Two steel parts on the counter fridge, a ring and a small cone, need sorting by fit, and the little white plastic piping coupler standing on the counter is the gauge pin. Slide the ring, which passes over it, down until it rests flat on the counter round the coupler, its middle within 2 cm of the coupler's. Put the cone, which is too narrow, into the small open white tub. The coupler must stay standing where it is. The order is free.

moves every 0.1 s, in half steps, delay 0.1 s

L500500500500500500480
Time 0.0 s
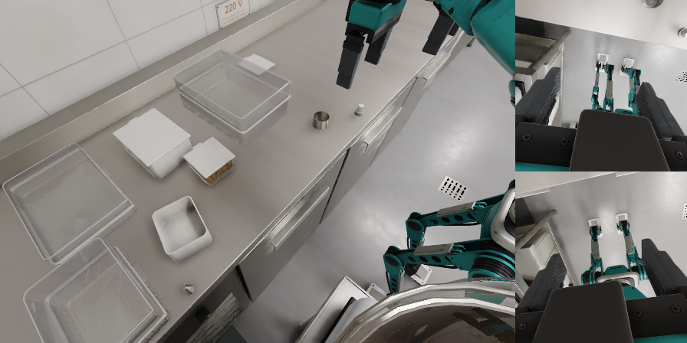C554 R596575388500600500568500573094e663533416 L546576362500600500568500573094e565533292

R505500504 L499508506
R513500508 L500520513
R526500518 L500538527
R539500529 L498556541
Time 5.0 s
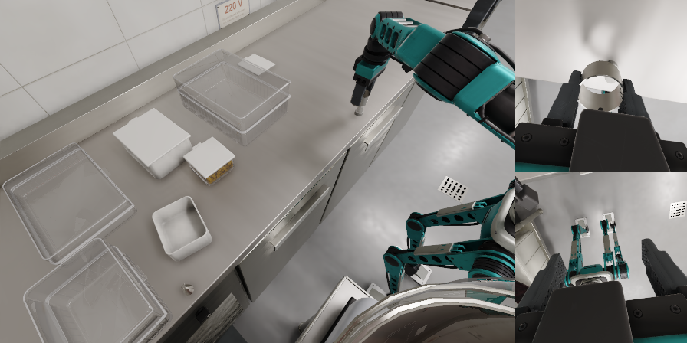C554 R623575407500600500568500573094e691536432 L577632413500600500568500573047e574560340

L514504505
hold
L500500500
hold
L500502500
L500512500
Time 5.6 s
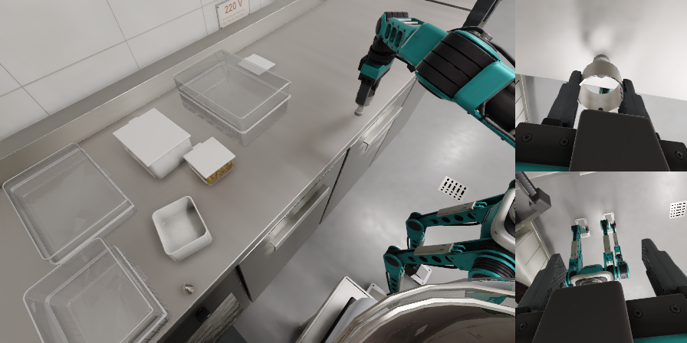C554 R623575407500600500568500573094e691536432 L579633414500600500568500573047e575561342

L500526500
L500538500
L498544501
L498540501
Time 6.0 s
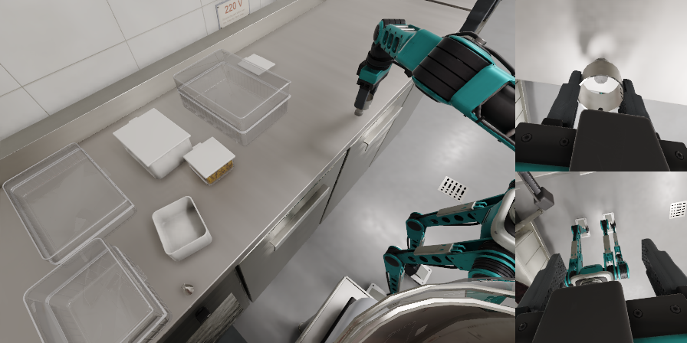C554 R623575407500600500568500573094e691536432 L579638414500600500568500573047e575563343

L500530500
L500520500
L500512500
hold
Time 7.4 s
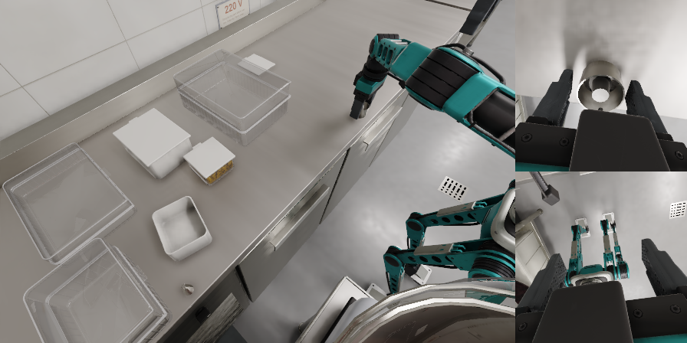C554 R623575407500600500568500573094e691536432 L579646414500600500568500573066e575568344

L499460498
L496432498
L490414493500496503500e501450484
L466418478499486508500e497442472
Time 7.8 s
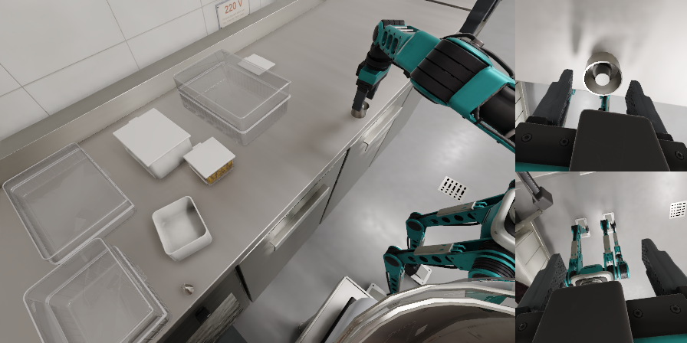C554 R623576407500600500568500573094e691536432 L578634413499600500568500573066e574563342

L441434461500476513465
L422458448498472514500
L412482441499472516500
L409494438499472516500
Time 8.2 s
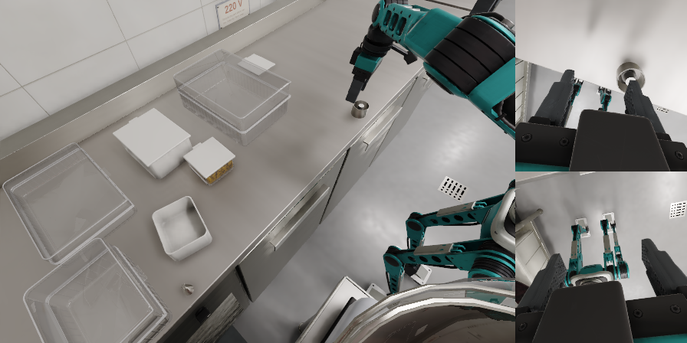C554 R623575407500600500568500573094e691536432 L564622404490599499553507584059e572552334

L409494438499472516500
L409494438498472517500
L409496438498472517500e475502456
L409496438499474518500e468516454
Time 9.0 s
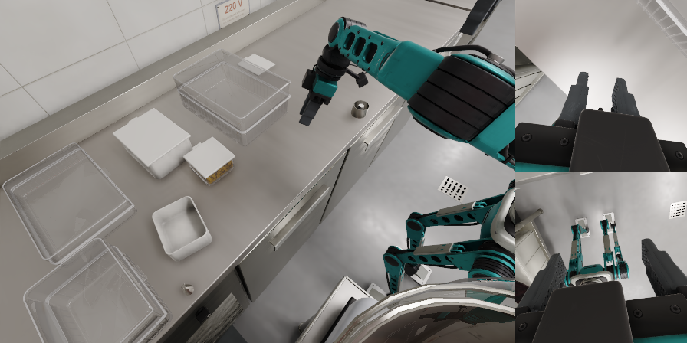C554 R623576407500600500568500573094e691536432 L524620376468594488510516598031e559553313

L409494438500472517500e484518472
L412496436500472517500e485520474
L414496432499472516500e489516478
L418494429498472517500e488524477
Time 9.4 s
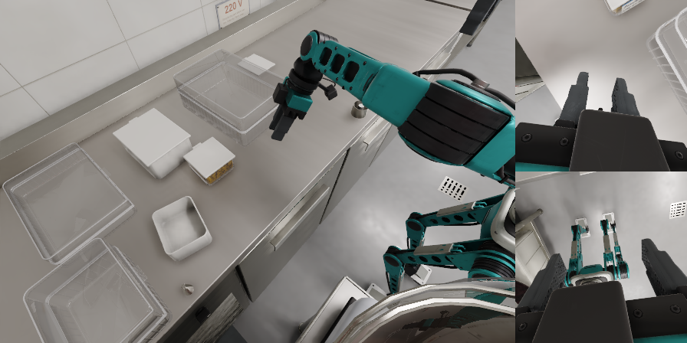C554 R623576407500600500568500573094e691536432 L504619362459589480487516598031e556556307

L421496427499472518500
L424500422500472517500
L428500419499474516500
L433502413498474517500e490524473
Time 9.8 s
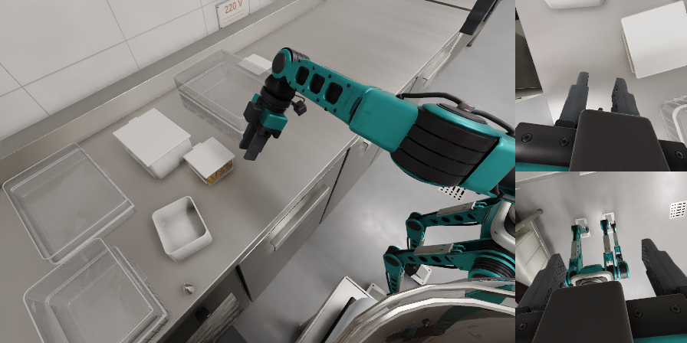C554 R623575407500600500568500573094e691536432 L486618345454584470464513592031e553561302

L441502410499472518500
L446506403500472517500
L451506404500472517500
L459508401499472516500e495522464
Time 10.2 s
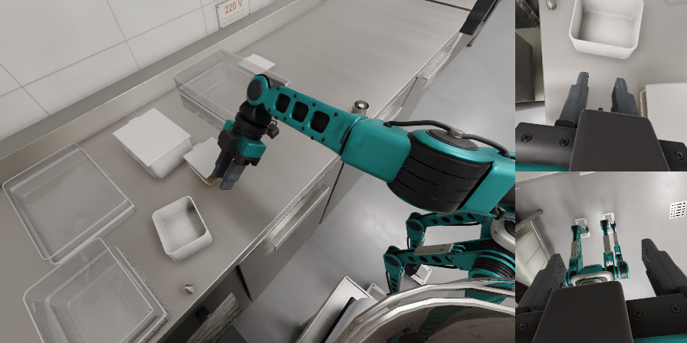C554 R623575407500600500568500573094e691536432 L473619324451577459444508582031e551565296

L464510397499474516500e495522459
L467514398498478514500e497520460
L469516398498482511500e500516460
L470522403
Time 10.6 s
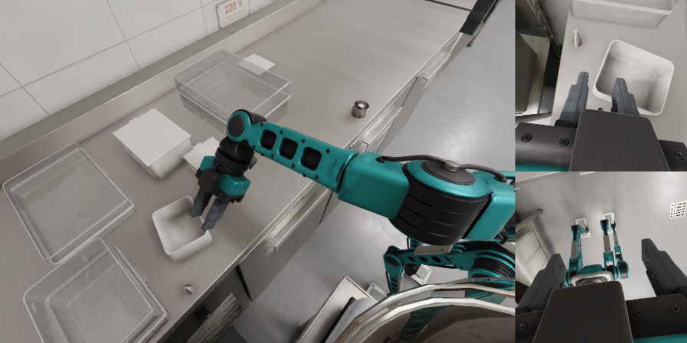C554 R623575407500600500568500573094e691536432 L465622302452572450429501570031e550570288

L470530405
L471538414
L475542426
L482538449
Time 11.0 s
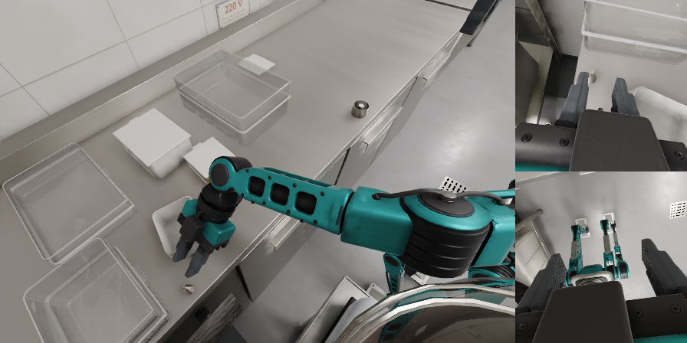C554 R623575407500600500568500573094e691536432 L458629281452571448427500568031e550574280

L488526467
L494512485
L499504496
hold
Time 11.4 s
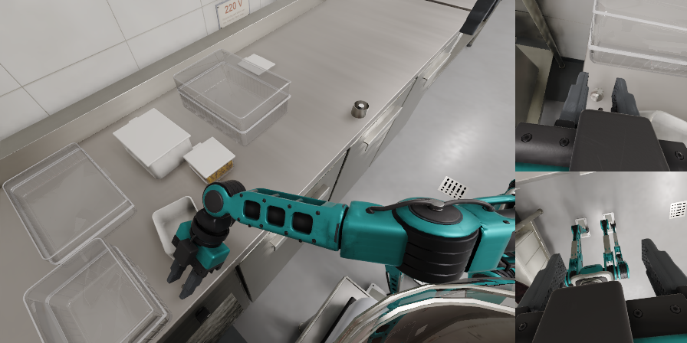C554 R623575407500600500568500573094e691536432 L456634275452571448427500569031e550578279

hold
L497510500
L494520499
L494526499
L495526496
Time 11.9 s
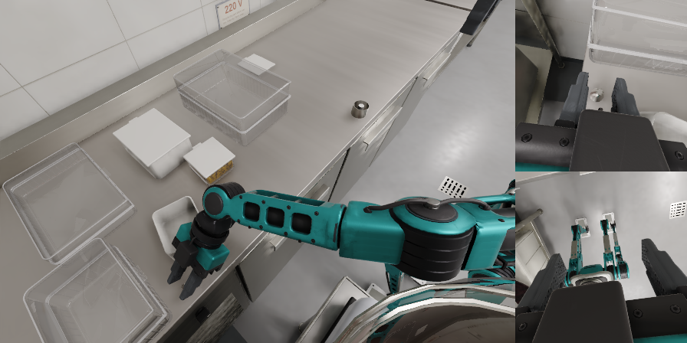C554 R623575407500600500568500573094e691536432 L455636275452571449427500569031e550580281

L495522496
L496514498500500500469
L497506500
L499504498
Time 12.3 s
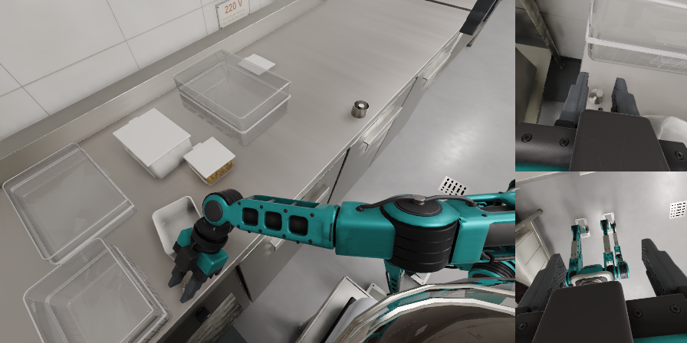C554 R623575407500600500568500573094e691536432 L454641274452571448427500569031e550584284

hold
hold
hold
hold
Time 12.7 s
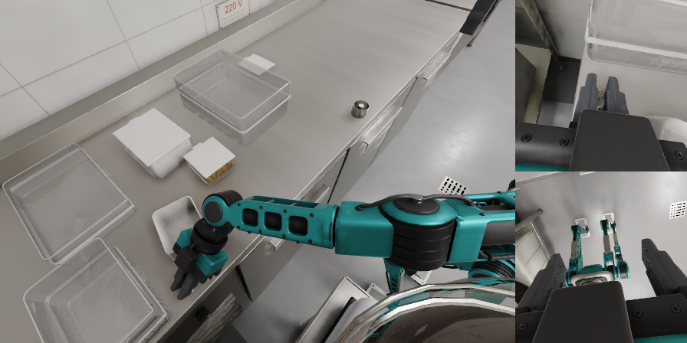C554 R623575407500600500568500573094e691536432 L454641274452571448427500569013e550584284

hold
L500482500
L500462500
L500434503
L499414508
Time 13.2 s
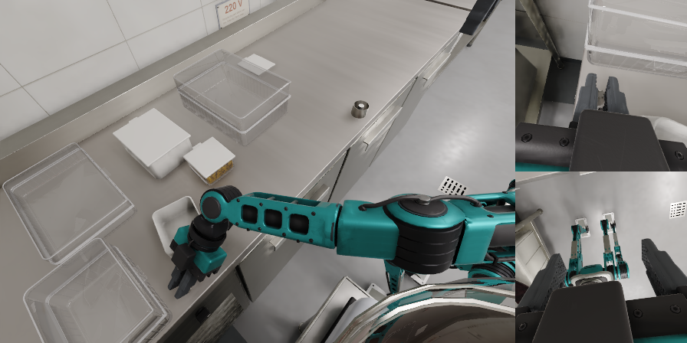C554 R623575407500600500568500573094e691536432 L454635274452571448427500569013e550582283

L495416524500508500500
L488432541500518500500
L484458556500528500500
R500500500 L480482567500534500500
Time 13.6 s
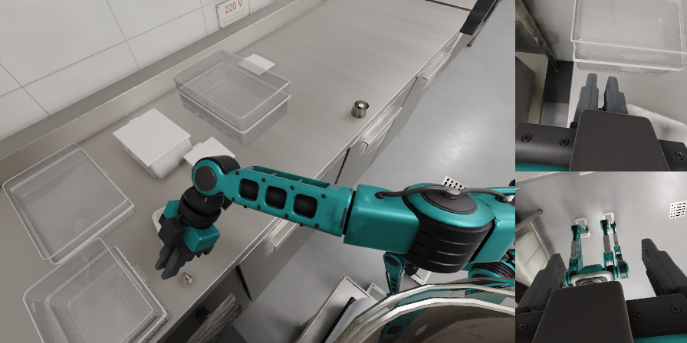C554 R623575407500600500568500573094e691536432 L452618281447571454434500575007e550573281

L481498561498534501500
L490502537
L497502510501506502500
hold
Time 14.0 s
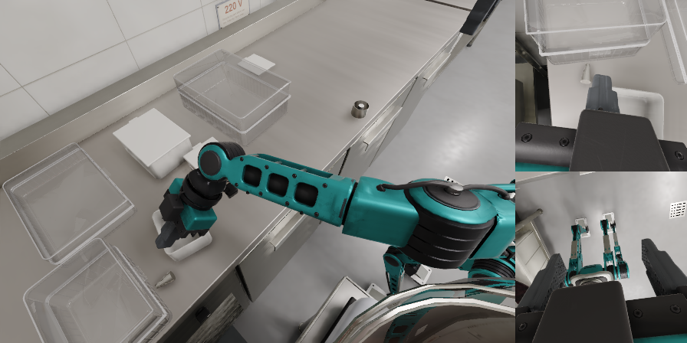C554 R623575407500600500568500573094e691536432 L449618292439570464449500586000e550572282

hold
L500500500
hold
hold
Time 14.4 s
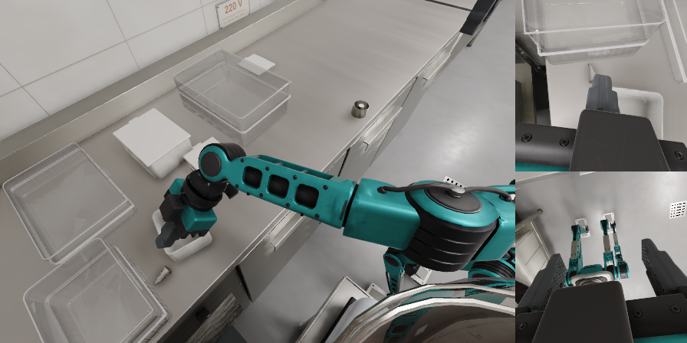C554 R624575407500600500568500573094e691536432 L449618292439570465450500587000e550572281

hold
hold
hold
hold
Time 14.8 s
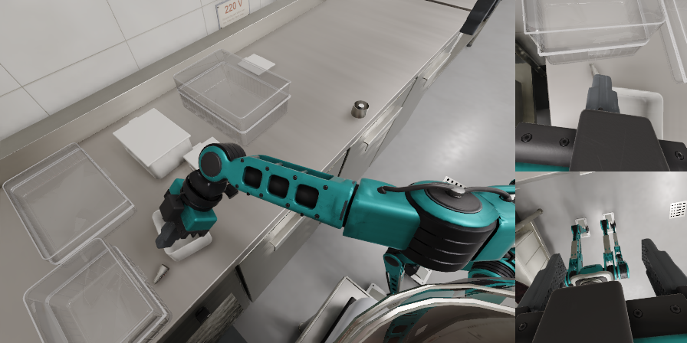C554 R624575407500600500568500573094e691536432 L449618291439570465450500586000e550572281

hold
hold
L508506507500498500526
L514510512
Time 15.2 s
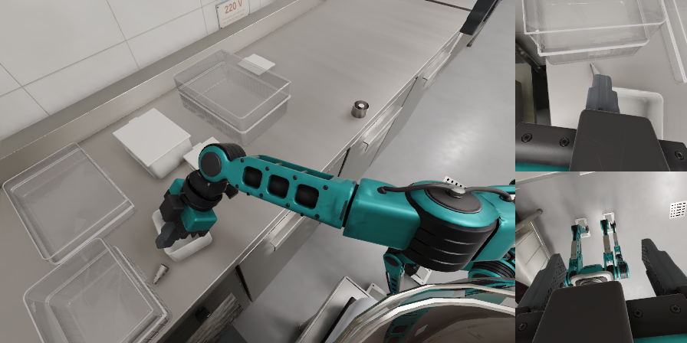C554 R624575407500600500568500573094e691536432 L450618292439570464450500586000e550572281

L515510514499496498500
L514510512
L509506508500498500500
hold
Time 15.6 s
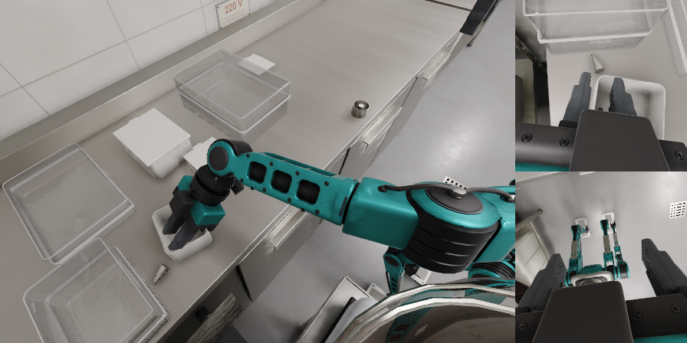C554 R623575407500600500568500573094e691536432 L453620294440571463448500585026e550572280

hold
hold
L500502500
R500510500e500510500 L500510500e500510500
R500526500e500526500 L500526500e500526500
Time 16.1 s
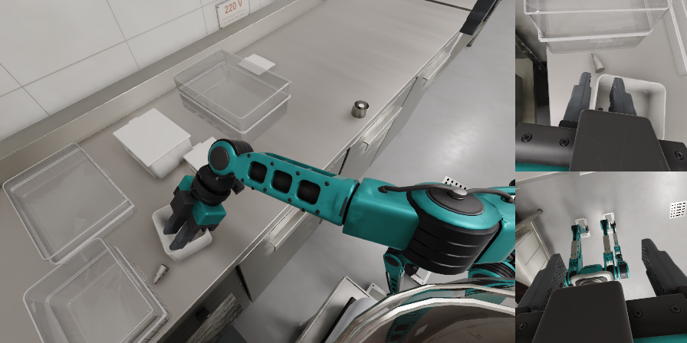C554 R624576407500600500568500573094e691536432 L453620294440571463447500585026e550572280

R500542500e500540500 L498542501e500538500
R500550500e501546502 L498550501e498544501
R500550500e500546503 L500550500e500546500
R500544500e500542500 L500544500e500542500
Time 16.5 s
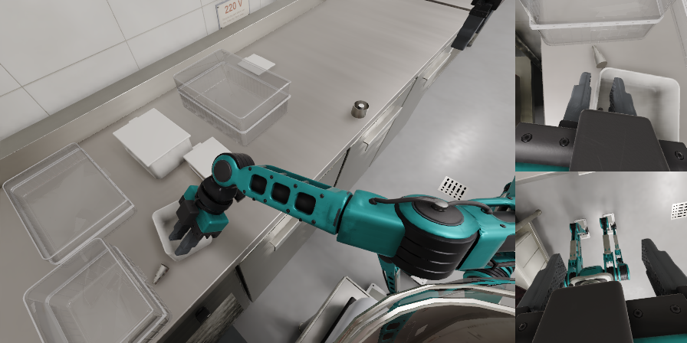C554 R624586407500600500568500573094e691544432 L453630294440571463447500585026e550579280

R500534500e500538497 L500534500e502538499
R500520500e499528496 L500518500e500528497
hold
hold
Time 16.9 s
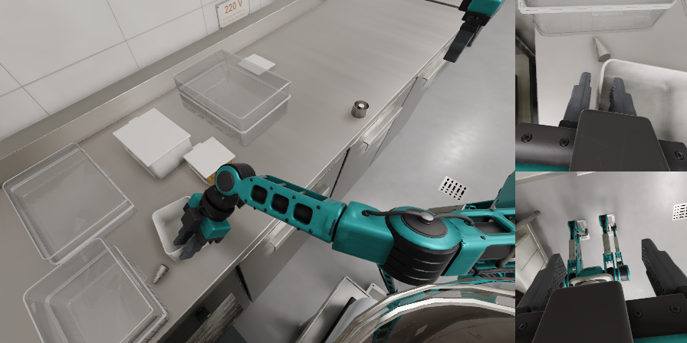C554 R623592407500600500568500573094e691552432 L453636294440571463447500585026e550588280

hold
hold
L500502500
L500502500500500500474
hold
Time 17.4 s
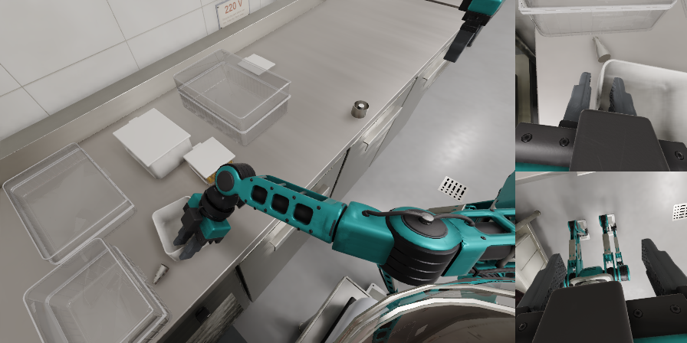C554 R623592407500600500568500573094e691552432 L453636294440571463447500585026e550588280

R500500500
hold
hold
hold
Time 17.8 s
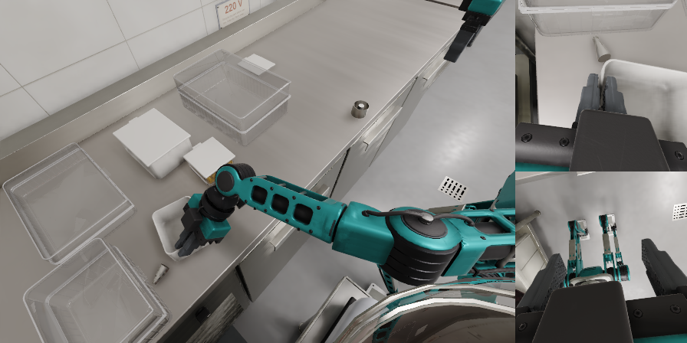C554 R624592407500600500568500573094e691552432 L453636294440571463447500585007e550588280

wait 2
L500500503500502500500
L499498508500506500500
L495498516500514500500
L491498524500520500500
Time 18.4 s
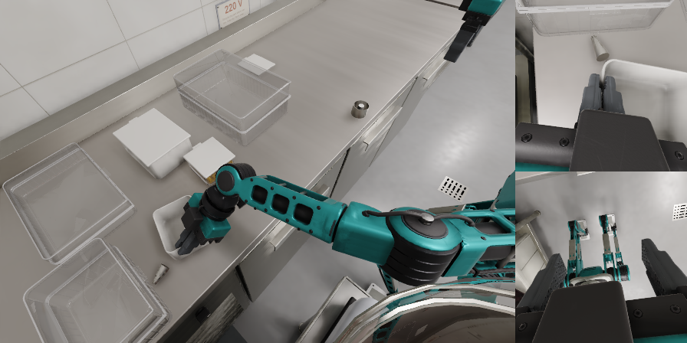C554 R624592407500600500568500573094e691552432 L453636295439571464449500586006e550588280

L488500531500524500500
L489502533500524500500
L492502526500520500500
L495500516500514500500
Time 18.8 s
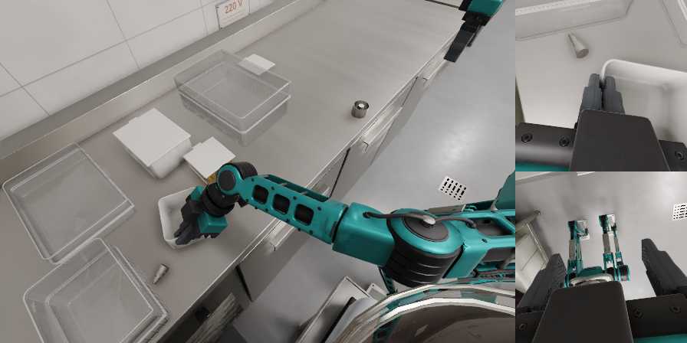C554 R624592407500600500568500573094e691552432 L450636301434571474464501593006e550588279

L497500510500508500500
hold
hold
hold
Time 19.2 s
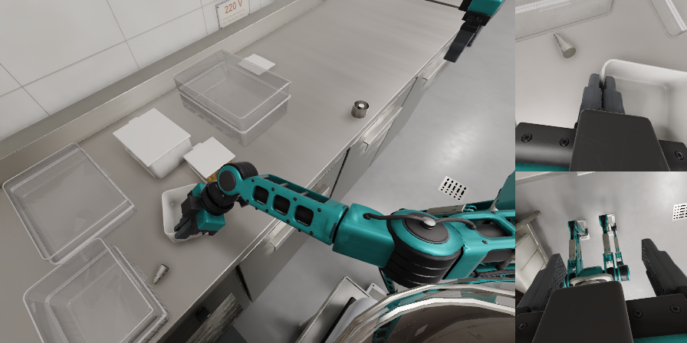C554 R624592407500600500568500573094e691552432 L450636304432571479471501596006e550588279

L500500500500500500530
hold
hold
hold
hold
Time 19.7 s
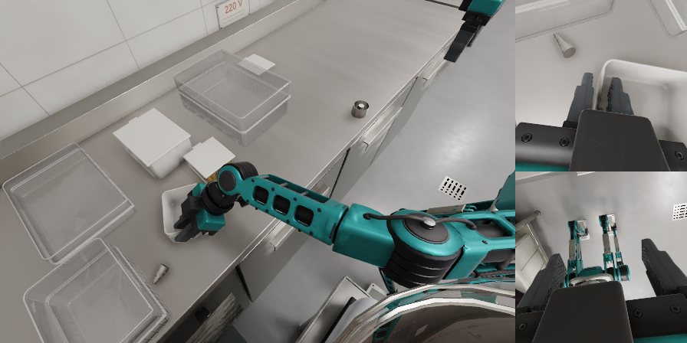C554 R624592407500600500568500573094e691552432 L450636304432571479471500596026e550588279

hold
L500492500
L500478500
L497462492
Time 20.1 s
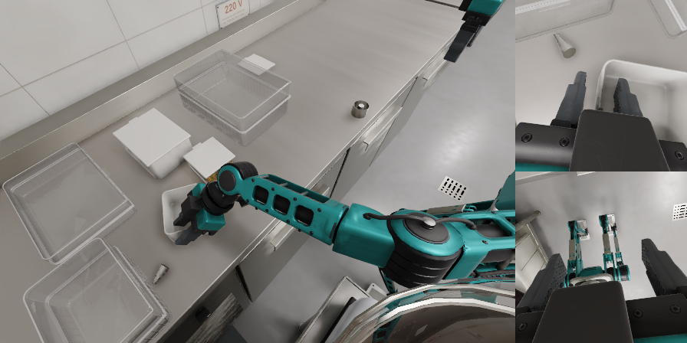C554 R623592407500600500568500573094e691552432 L450636304432571479471501596036e550588279

L489452478
L479460461501500502500
L469482448499498506500
L466504441498498507500
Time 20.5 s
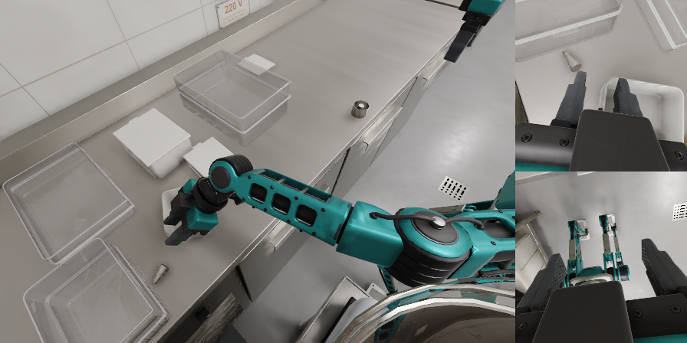C554 R624592407500600500568500573094e691552432 L447627300432570480471500596036e551586278

L467522445498498507500
L475532456
L485540476498498504500
L493538490498500504500
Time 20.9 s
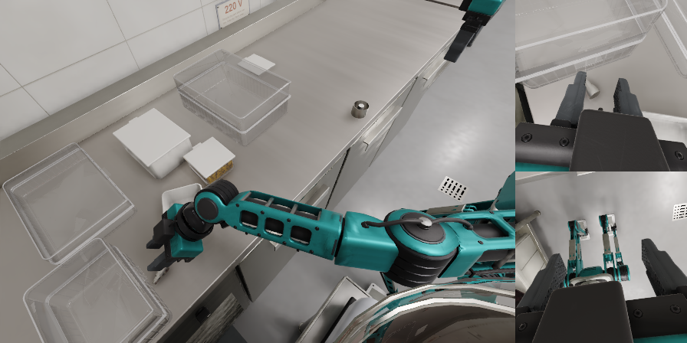C554 R624592407500600500568500573094e691552432 L440631288430567477470500595036e550590280

L499528498500500503500
L502516499
hold
L500502500
